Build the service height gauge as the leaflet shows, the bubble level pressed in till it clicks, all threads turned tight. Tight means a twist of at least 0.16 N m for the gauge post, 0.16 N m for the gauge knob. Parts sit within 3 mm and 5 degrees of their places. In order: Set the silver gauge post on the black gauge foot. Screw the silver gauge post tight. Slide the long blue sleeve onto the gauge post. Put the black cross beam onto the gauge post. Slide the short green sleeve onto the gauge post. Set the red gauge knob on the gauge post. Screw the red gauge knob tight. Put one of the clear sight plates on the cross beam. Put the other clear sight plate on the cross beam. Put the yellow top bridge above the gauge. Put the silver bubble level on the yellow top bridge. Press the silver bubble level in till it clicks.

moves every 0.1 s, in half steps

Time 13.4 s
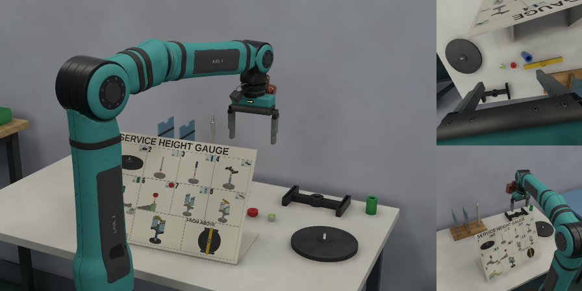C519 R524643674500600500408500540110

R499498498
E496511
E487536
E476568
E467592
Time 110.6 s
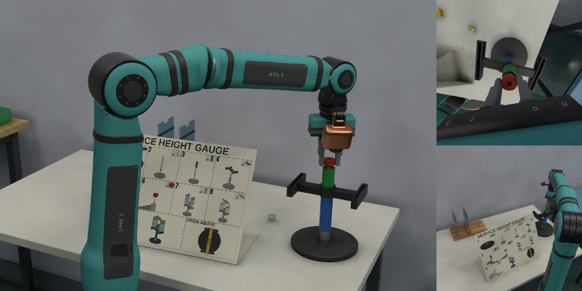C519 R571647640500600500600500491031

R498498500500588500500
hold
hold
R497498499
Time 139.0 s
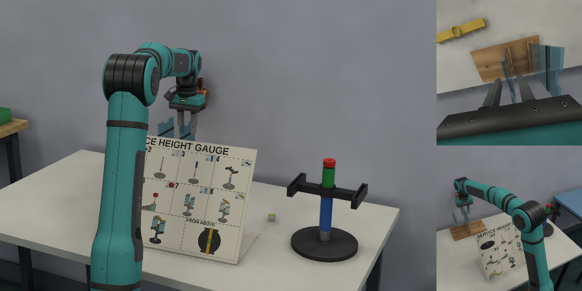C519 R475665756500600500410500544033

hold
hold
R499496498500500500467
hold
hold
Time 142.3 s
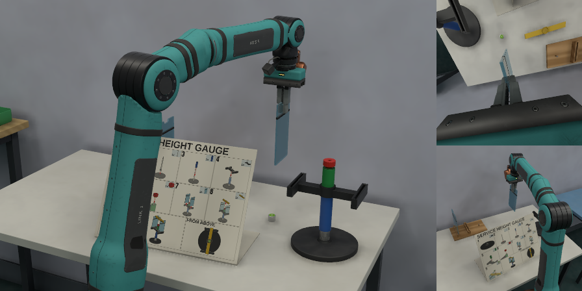C519 R550630701500600501410499544005

R597470408
R596472404
R593472403
R591472400
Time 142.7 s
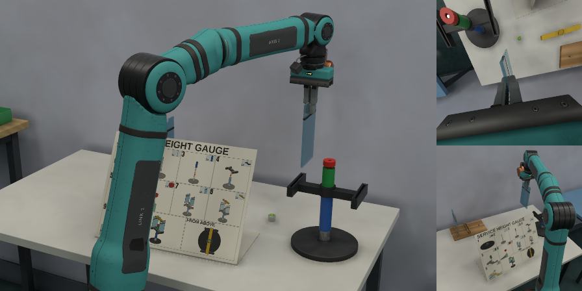C519 R566626685500600501410499544005

R587470400
R583472397
R579472394
R577472389
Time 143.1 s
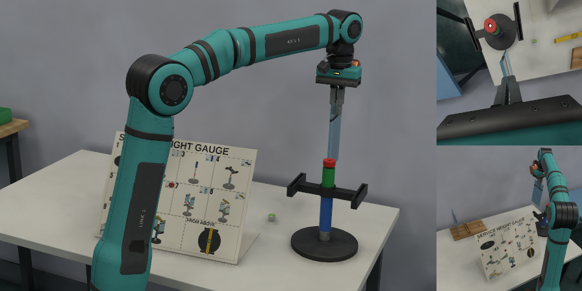C519 R581621667500600501410499544005

R570472383
R559472380
R548474376
R529480377
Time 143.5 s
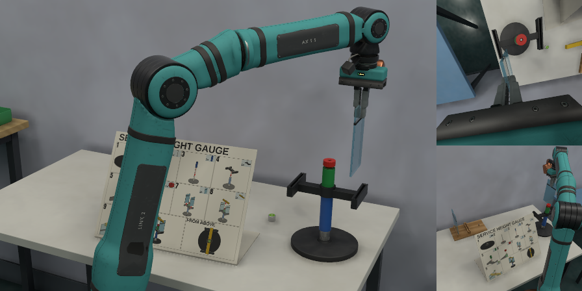C519 R592617646500600501410500544005

R512488383
R493502408
R484512436
R484524468
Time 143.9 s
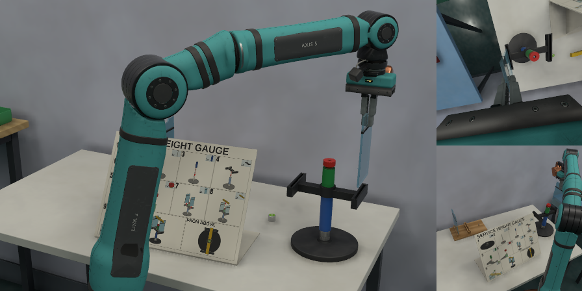C519 R592618631500600500410500544005

R488524486
R494518496
hold
R497498499500502500500
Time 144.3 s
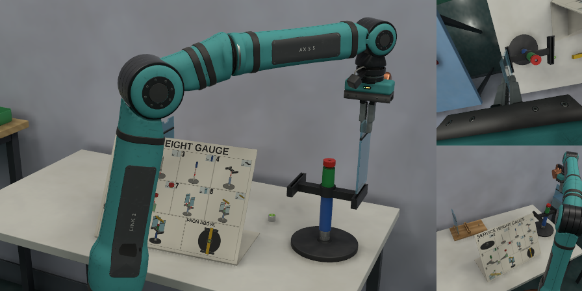C519 R591622630500600500410500544005

hold
hold
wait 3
R494496501
hold
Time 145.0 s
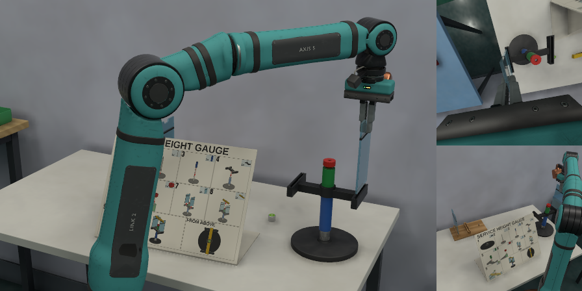C519 R591622630500600500411500545005

hold
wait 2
R496498500
R494500501
R494506501
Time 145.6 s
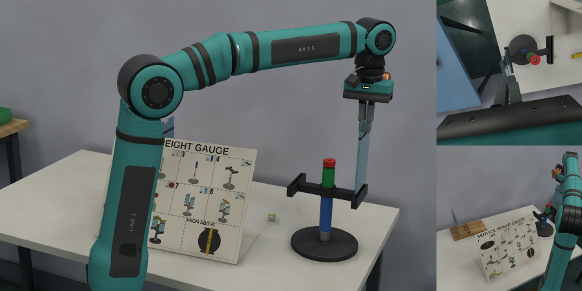C519 R590622631500600500411500545005

R496510500
R497516499
R497518499
R497524499
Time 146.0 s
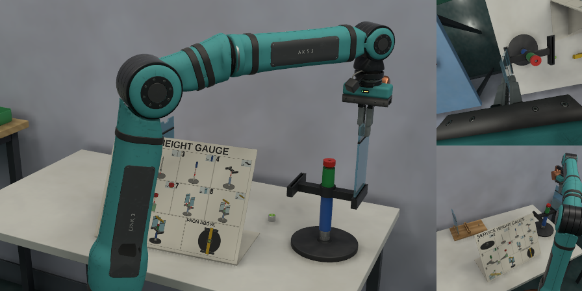C519 R590625631500600500411500545005

R496526497
R495526498
R496520497
R497510499
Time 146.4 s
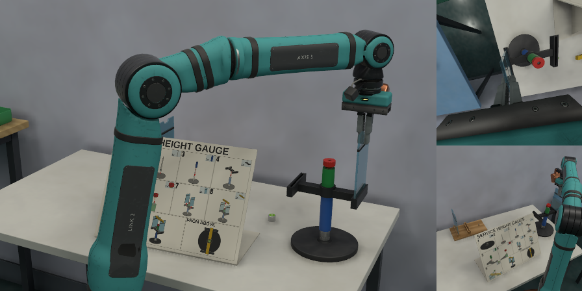C519 R590630630500600500411500545005

hold
hold
hold
R496498500500500500530
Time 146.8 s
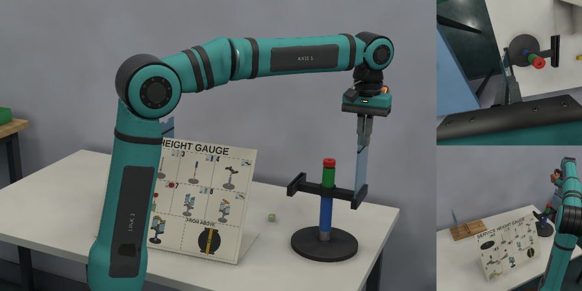C519 R590630631500600500411500545005

hold
hold
hold
hold
hold
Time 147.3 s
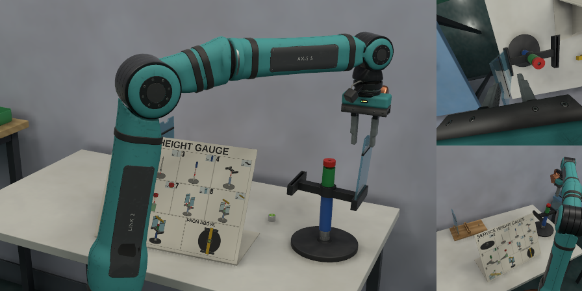C519 R590630631500600500411500545035

R497486499
R497474499
R497452499
R496438500
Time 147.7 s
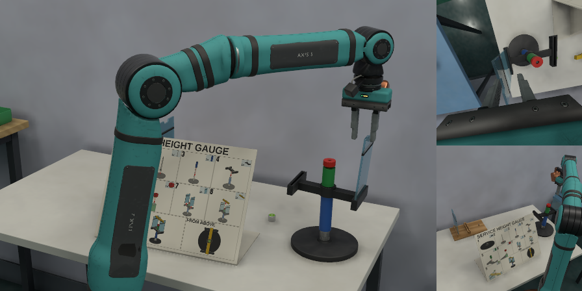C519 R590626631500600500411500545035

R489438505
R479450517
R461472538
R441488556
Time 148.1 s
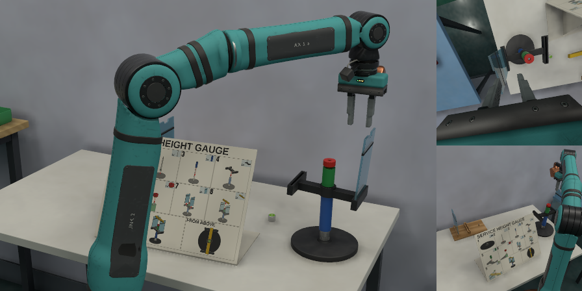C519 R586618635500600500411500545035

R421500575
R410508588
R404514593
R402516594
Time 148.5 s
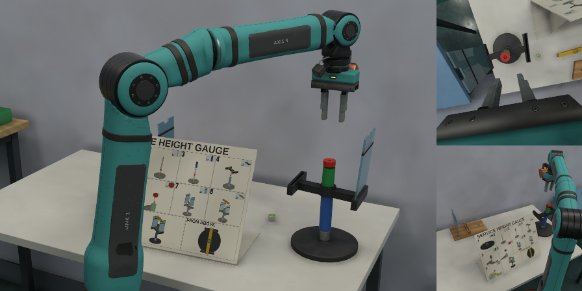C519 R571620650500600499411501545035

R403518593
R404520595
R404520595
R403520596
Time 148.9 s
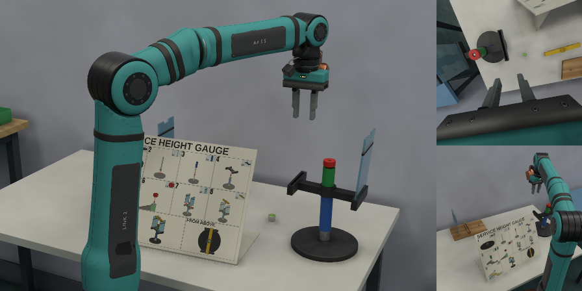C519 R555624666500600499411501545035

R403520596
R403520596
R404520595
R403520593
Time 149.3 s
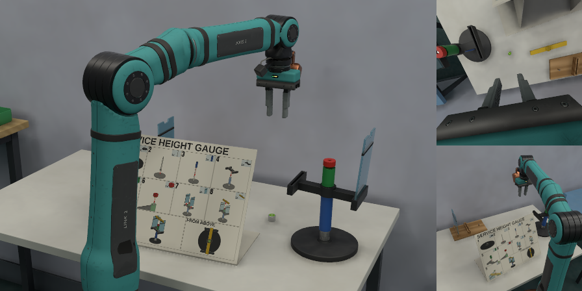C519 R539627682501600499411501545035

R403520593
R403520596
R404520595
R404520595
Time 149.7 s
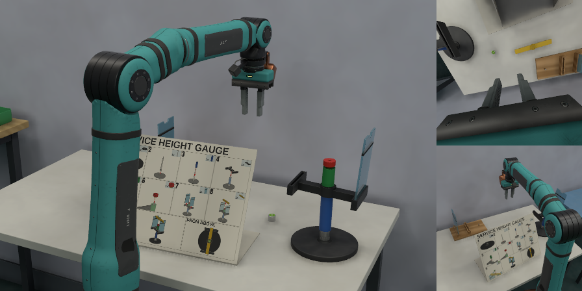C519 R523631699501600499411501545035

R404520595
R403520596
R403520596
R404522595
